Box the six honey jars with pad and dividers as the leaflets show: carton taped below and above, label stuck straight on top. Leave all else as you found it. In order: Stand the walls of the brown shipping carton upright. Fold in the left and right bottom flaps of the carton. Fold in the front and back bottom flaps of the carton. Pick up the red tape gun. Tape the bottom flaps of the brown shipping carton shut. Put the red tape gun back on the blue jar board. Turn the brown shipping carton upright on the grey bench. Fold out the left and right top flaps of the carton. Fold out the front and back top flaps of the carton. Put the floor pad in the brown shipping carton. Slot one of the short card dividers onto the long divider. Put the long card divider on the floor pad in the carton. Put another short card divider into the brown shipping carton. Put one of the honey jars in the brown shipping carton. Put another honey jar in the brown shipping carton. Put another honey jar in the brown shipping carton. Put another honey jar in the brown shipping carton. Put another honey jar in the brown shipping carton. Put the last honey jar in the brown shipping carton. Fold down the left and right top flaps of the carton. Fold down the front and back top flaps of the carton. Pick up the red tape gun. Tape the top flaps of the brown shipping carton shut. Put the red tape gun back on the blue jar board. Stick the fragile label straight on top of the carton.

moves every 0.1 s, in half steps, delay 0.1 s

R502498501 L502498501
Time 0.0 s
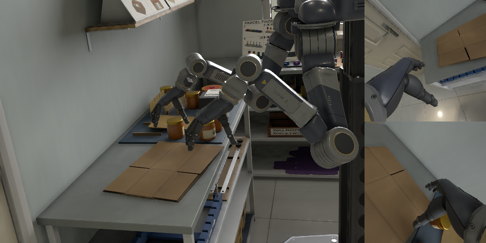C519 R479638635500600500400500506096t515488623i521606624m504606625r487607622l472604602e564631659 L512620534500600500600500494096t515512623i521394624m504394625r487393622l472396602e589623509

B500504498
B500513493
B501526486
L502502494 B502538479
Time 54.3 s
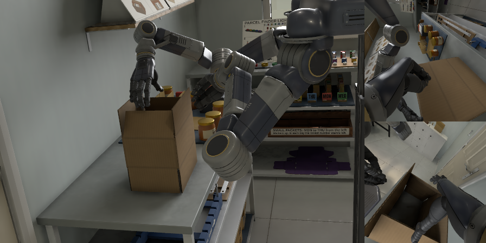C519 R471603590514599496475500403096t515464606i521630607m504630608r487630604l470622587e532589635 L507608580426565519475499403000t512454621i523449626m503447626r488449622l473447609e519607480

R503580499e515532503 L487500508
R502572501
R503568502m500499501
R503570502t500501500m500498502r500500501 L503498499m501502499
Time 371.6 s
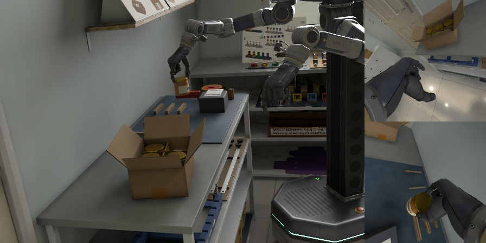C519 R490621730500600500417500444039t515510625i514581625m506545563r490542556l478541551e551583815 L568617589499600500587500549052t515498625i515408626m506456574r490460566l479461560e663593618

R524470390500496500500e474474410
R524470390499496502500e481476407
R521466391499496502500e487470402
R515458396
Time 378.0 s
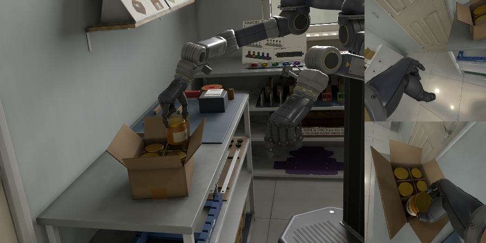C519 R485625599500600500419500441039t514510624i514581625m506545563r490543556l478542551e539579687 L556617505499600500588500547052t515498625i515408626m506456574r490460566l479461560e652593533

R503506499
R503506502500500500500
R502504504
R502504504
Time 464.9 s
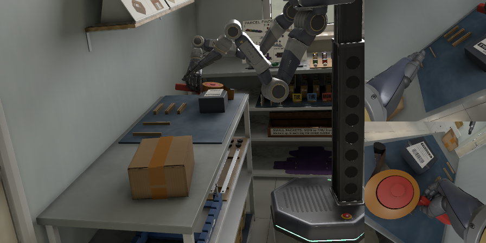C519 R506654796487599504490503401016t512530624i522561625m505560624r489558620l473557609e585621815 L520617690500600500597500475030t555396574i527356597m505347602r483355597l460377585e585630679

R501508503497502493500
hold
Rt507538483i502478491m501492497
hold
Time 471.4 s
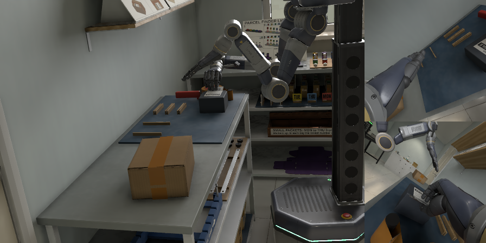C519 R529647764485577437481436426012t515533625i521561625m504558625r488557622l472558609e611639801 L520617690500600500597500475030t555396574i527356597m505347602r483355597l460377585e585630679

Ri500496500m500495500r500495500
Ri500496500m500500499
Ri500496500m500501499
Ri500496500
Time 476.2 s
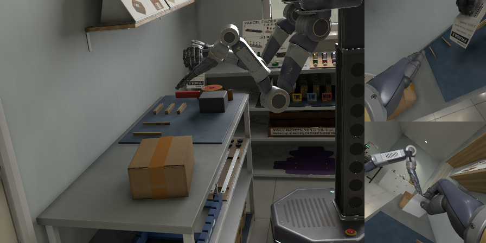C519 R508606708491562422493421439000t515540623i520550625m504551625r488547620l473549609e580626762 L513617655500600500597500475030t555396574i527356597m505347602r483355597l460377585e578630644

B506563500
B507566500
B507568499
B507569499
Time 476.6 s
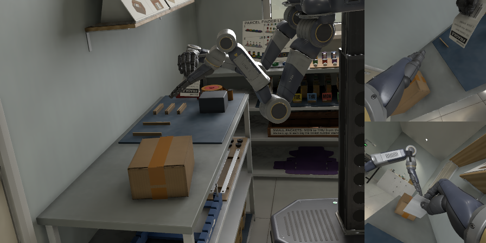C519 R502606681491562422493421439000t514540623i518550625m504551625r488547620l473549609e575626734 L507617628500600500597500475030t555396574i527356597m505347602r483355597l460377585e573630617

B507569500
Rt504516494i502487494 B507568500
B507567499
B507566499
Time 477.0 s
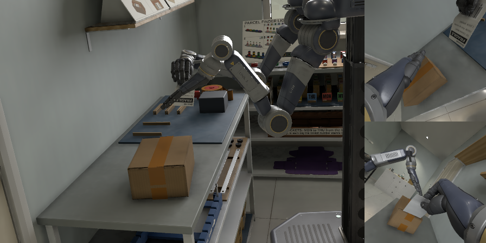C519 R496606650491562422493421439000t515540623i520550625m504551625r488547620l473549609e569626704 L501618597500600500597500475030t555396574i527356597m505347602r483355597l460377585e566630587

Ri497490495 B506565499
B506563500
B506559500
Ri498488494 B506555500
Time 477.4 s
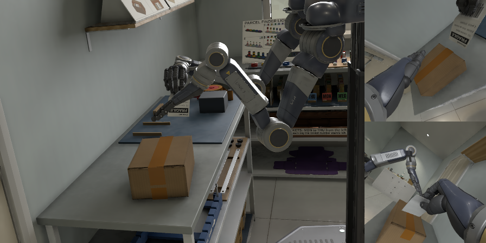C519 R490606622491562422493421439000t516540624i521549625m504551625r488547620l473549609e563626676 L495618569500600500597500475030t555396574i527356597m505347602r483355597l460377585e560630558

B505551499
B505547499
Ri503486494 B504542500
B504537500
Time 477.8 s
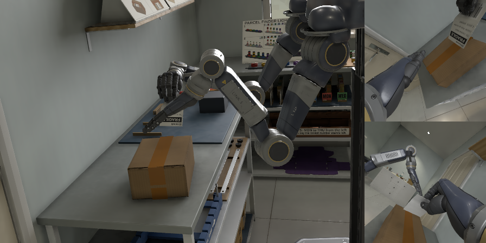C519 R485606599491562422493421439000t514540624i517550624m504551625r488547620l473549609e558626653 L490618547500600500597500475030t555396574i527356597m505347602r483355597l460377585e556630536

B503531500
B502525500
B502519500
B502513499
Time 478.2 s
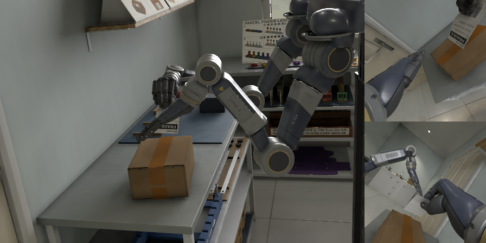C519 R482606585491562422493421439000t514540624i517550624m504551625r488547620l473549609e556626639 L487618532500600500597500475030t555396574i527356597m505347602r483355597l460377585e553630522

L502498504 B501506500
hold
hold
hold
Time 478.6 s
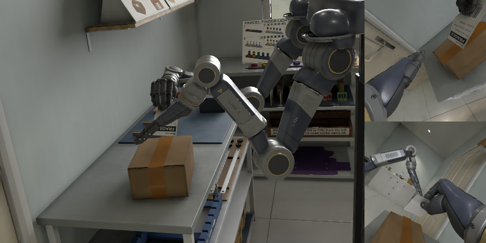C519 R482606582491562422493421439000t514540624i517550624m504551625r488547620l473549609e555626636 L486618529500600500597500475030t555396574i527356597m505347602r483355597l460377585e552630518

hold
R501502498 L501502498500504500500
R502518494 L501512498503522502500
R505536489 L501524498505542506500
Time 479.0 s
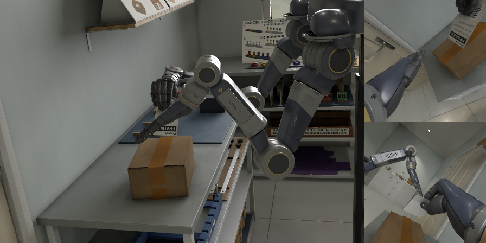C519 R482606582491562422493421439000t514540624i517550624m504551625r488547620l473549609e555626636 L487618529500600500596500473030t555396574i527356597m505347602r483355597l460377585e552630518

R506544485500498500500 L499530497507550507500
R505540486 L499532494508552506500
R503524492 L499532494508552506500
L499532497507552507500
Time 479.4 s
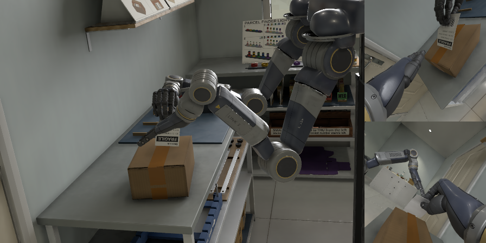C519 R482615579492562422493421439000t514540624i517550624m504551625r488547620l473549609e557628635 L486624529497600506581506441030t555396574i527356597m505347602r483355597l460377585e556632516

L499532497507552507500
L499530494507552507500
L499530494507550507500
Rt503516494i502486493m500497499 L499532497508550506500
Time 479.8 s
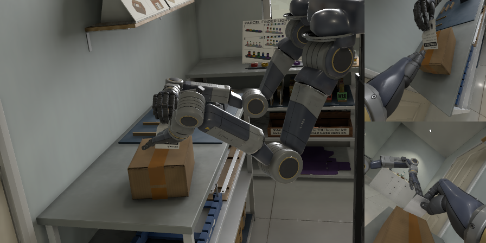C519 R482616579492562422493421439000t514540624i517550624m504551625r488547620l473549609e557628635 L485631528496599513551514415030t555396574i527356597m505347602r483355597l460377585e555631513

L498532496508552506500e481478470
Ri500488494 L498528496507548507500e484474460
Ri497494497m500495497 L499516497504528505500e489484473
hold
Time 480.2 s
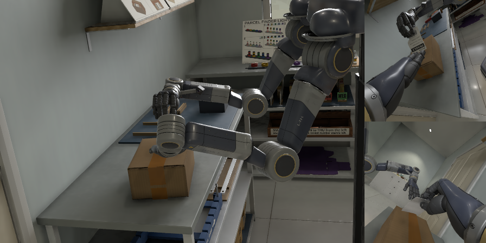C519 R482616579491562422493421439000t515539624i523548624m504552626r488547620l473549609e558628635 L484639527497598521514521403030t555396574i527356597m505347602r483355597l460377585e552627507

Ri498491496 L503498502500502500500
Rt503517494i498489495m501495498
hold
hold
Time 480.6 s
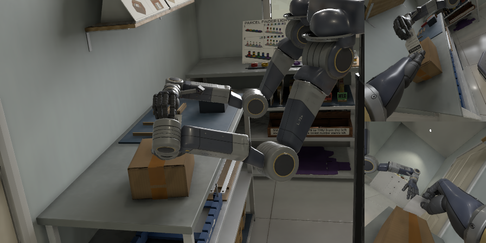C519 R482616579492562422493421439000t515540624i522549625m504552625r488547620l473549609e557628635 L485639527498598522510522403030t555396574i527356597m505347602r483355597l460377585e551626506

hold
Rm500493497
L503498502
hold
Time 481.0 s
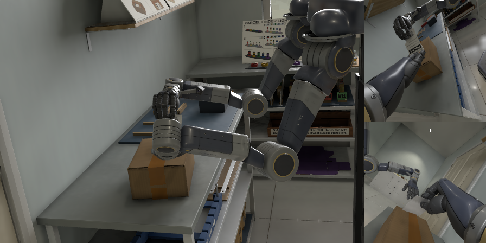C519 R482616579492562422493421439000t515540624i523549625m504552626r488547620l473549609e557628635 L484639527498598521510522403030t555396574i527356597m505347602r483355597l460377585e551626506

hold
R505512503499504494500
R505528506497508486500
R506534509497506486500
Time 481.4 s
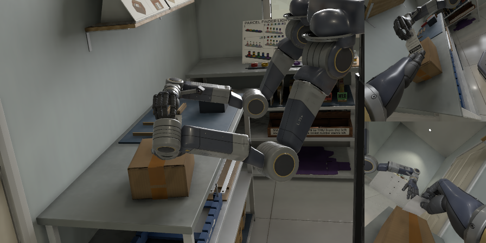C519 R482617579492562422491421439000t515540624i523549625m503552626r488547620l473549609e558629635 L485639527498598521510522403030t555396574i527356597m505347602r483355597l460377585e551626506

R507532512498504489500t504517493m501495497
R506530519499504494500
R505530525501502498500
R505528525
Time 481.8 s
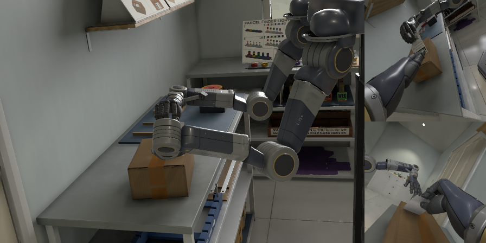C519 R483625582494561421482422441000t515540624i523549625m504552625r488547620l473549609e562631635 L485639527498598521510522403030t555396574i527356597m505347602r483355597l460377585e551626506

R504530522
R504532519
R503530517
R503518509
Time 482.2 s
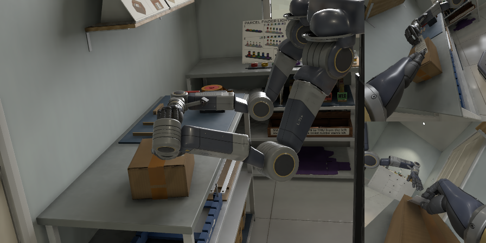C519 R484632586494561421482422440000t515540624i523549625m504552625r488547620l473549609e563632636 L485639527498598521510522403030t555396574i527356597m505347602r483355597l460377585e551626506

R504506505t504516494i497488495m501494497
hold
hold
hold
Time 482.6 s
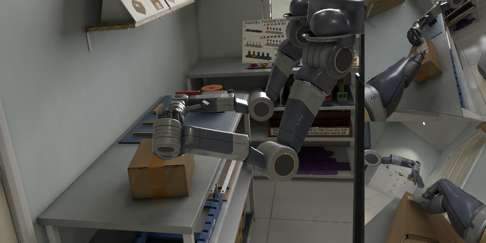C519 R484635588494562421482422440000t516540624i523549625m504552625r488547620l473549609e564632637 L485639527498598521510522403030t555396574i527356597m505347602r483355597l460377585e551626506

L505510528e510506500
L508520556e517514507
L509522564e516516518
R502498501 L509520562497500501500e513516523
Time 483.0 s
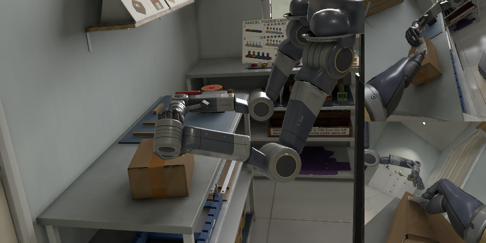C519 R484634588494562422482422440000t516540624i523549625m505552625r488547620l473549609e564632637 L485642533498598521510521403030t555396574i527356597m505347602r483355597l460377585e553628507

L507524551e511514520
L505528535
Rt505517494i497487494m500493497 L504530519
L503532509
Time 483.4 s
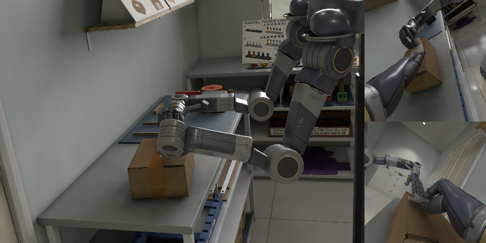C519 R484634588494562421482422440000t516540624i523549625m505552625r488547620l473549609e564632637 L486647544498598520510520403030t555396574i527356597m505347602r483355597l460377585e556631511

L504534505
L502534504i500499499
L504528505498500499500i500500499m499503503r500501501
Li500502502m499505506
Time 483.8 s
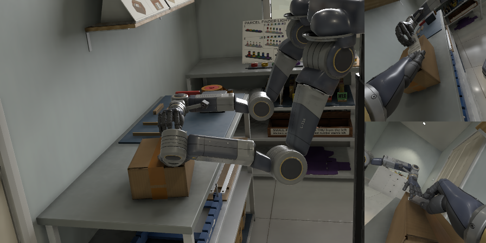C519 R484634588494562422482422440000t516539624i523549625m504551625r488547620l473549609e564632637 L486653545497597523510523403034t555396574i527353593m505342596r483352594l460377585e559633512

Lm499505506r500503504
Li501504504r500504505
Li501504505m500506507r500505505
Li501505505m500506508r500505505
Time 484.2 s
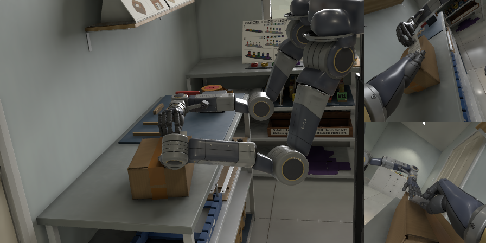C519 R484634588494562422482422440000t516539624i523548625m504551625r488547620l473549609e563632637 L486654546496597525510526404034t555396574i526353593m504342596r482352594l460377585e559633513

Li501505505m500506508r500506506
Li501505505m499507509r500504505
Li501505504m499509511
Li501504503m499509511
Li501504503m500511511r500505506
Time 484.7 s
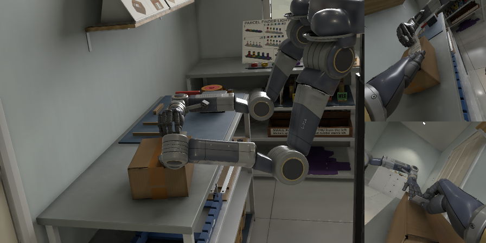C519 R484634588494562422482422440000t516539624i523548625m504551625r488547620l473549609e563632637 L486653546496596526510526404032t555396574i526355595m504343598r482354595l460377585e559633513

Li501502501m500511511r500505506
Li501503501r500505506
Li502501499m499511511r500505506
Rt504514495i497490495m500496498 Li502500498r500506506
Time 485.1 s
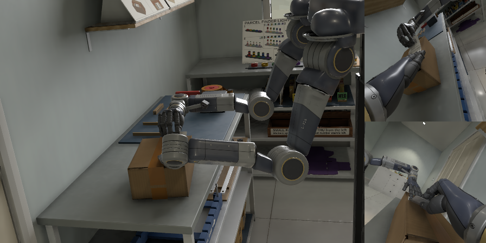C519 R484634588494562421482422440000t516539624i523548625m504551625r488547620l473549609e563632637 L486653546496596526510527404032t555396574i527355595m504344599r482354596l460377585e559633513

Rt501505498i499497498m500499499 Li501501499m499511511
Rt500499500i501501500m500501500r500501500l500501500 Lr500506507
Rt500498500i501502500m500502500r500503500l500503500 Li500502501m500513514r500507507
Rt500497500i501503500m500503500r500504500l500504500 Li500502502m500514515r501507508
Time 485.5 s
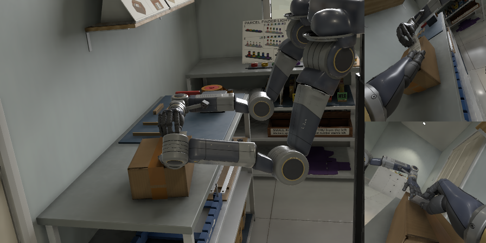C519 R484634588494562421482422440000t516538624i523550625m504552625r488547620l473549609e563632637 L486653546495596526509526404032t555396574i528355592m504344598r482354596l460377585e559633513

Rt501496500i500504500m500504500r500505500l500505500 Li500502503
Rt500494500i500507501m500506500r500509501l500510500 Li500502503m500513514r501507508
Ri499506501m500505500l500508500 Li499502504
Rt500497500i498505500r500506501l500506500 Lm500514515r501508508
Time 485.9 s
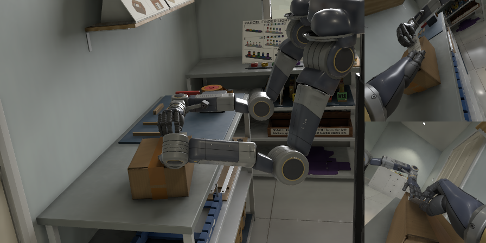C519 R484634588494562421482422440007t515534624i523554625m504556625r488554620l473556609e563632637 L486653546495596526509526404031t555396574i528356594m504344599r482354597l460377585e559633513

Li499502504m500515516
Rt500495500i499505500m500504500r500505501l500505500 Lm500516516
Rt500494500i500505501m500505500r500505500l500505500 Li499502504m500514514
Rt500494499i500504500r500504500 Li499503504
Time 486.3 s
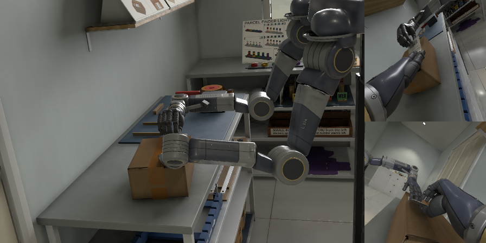C519 R484634588494562421482422440016t515530624i521560625m504560625r488561621l473563609e563632637 L486653546495596526509527404031t555396574i528356595m504345600r482355597l460377585e559633513

Lm500514514
Lm500515515
Rt501499500 Li499503504
Rt501500500
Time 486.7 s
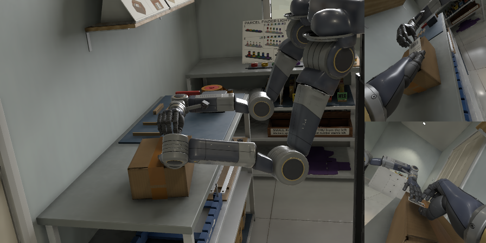C519 R484634587494562421482422440025t515524624i521564625m504564625r488564621l473566609e563632637 L486653546495596527509527404031t555396574i527356596m504345600r482356598l460377585e559633513

Rt501501501 Lm500517515r501506507
Rt501502501 Li499502503
Rt500505501 Li499502502
Rt500504500 Li499503503m500517515r501505506
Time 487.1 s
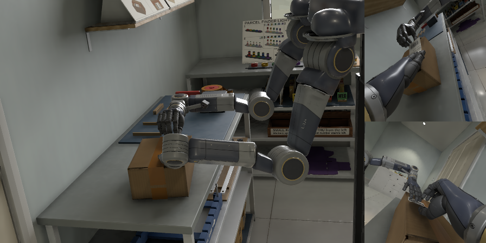C519 R484634588494562421482422440024t515525624i521564625m504564625r488564621l473566609e563632637 L486653546495596527509527404031t555396574i527356596m504346601r482356598l460377585e559633513

Lm500517516r501505505
Lr501506506
Li499504504m501518516
Lm501517516r501504504
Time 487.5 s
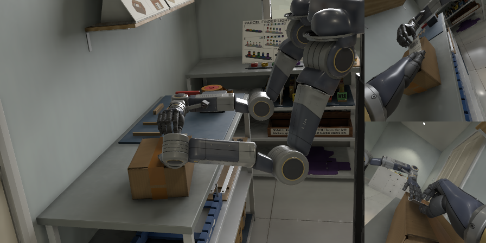C519 R484634588494562421482422440020t516529625i521564625m504564625r488564621l473566609e563632637 L486653546495596527509527404030t555396574i527356597m504346601r482357600l460377585e559633513

R498502499
hold
Lr501504503
Lr501503502
Lr501503501
Lr501502500
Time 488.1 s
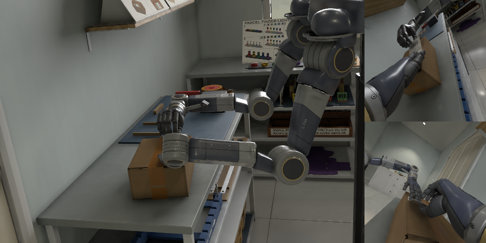C519 R484634588494562421482422440020t516529624i521564625m504564625r488564621l473566609e563632637 L486653546495596527509527404030t555396574i527357597m505347602r482357600l460377585e559633513

R501498506 Lr501502500
R503492517 Lr501501500
R502492518 Li499503504m500518516r500500499
R500496510 Lr500499498
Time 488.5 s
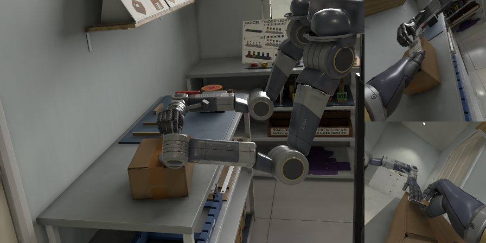C519 R484634589494562421482422440020t516529624i521564625m504564625r488564621l473566609e563632637 L486653546495596527509527404030t555396574i527356596m504346601r483356597l460377585e559633513

Lr500498498
Li500504504m500519517r500501503
Li500504504r500500502
Li500504505m501520518r500501503
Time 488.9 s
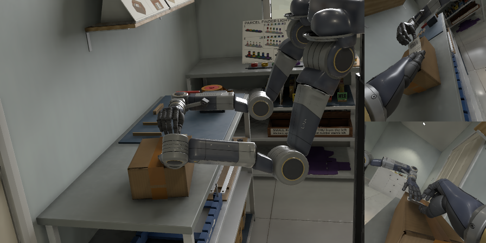C519 R484633590494562421482422440020t516529624i521564625m504564625r488564621l473566609e563632638 L486653546496596527509527404031t555396574i526356596m504345600r483354595l460377585e559633513

Li500504505
R501498506 Lm501520518
R502494518 Li500503504r499502502
R504486529t499499500i500502500m500502500r500502500l500502500 Lm500521519r499503503
